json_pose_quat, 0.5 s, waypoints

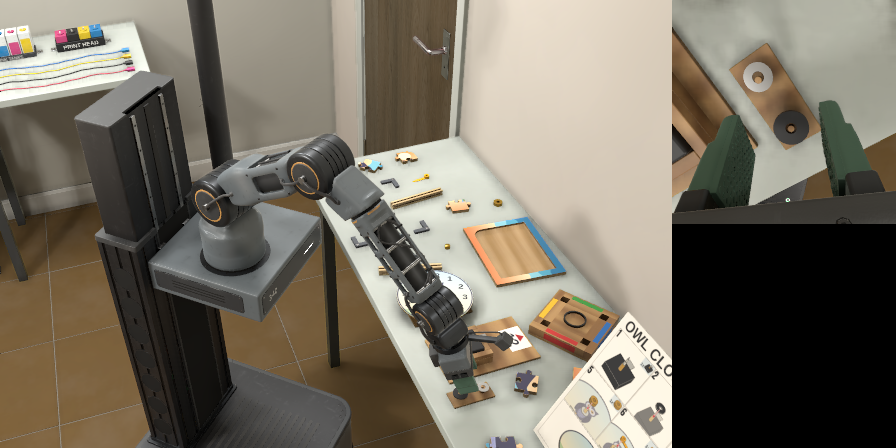R 635 -90 68, 32 12 -94, 35 -94 -1, 46. Base. Camera 884 -1129 1265, -35 71 -61, 90 43 -3
{"arm": {"position": [0.635, -0.090, 0.068], "rotation": [0.034, -0.969, -0.174, -0.171], "gripper": 0.046}, "base": [0.000, 0.000, 0.000]}

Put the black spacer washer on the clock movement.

{"arm": {"position": [0.635, -0.091, 0.032], "rotation": [0.033, -0.969, -0.174, -0.173]}}
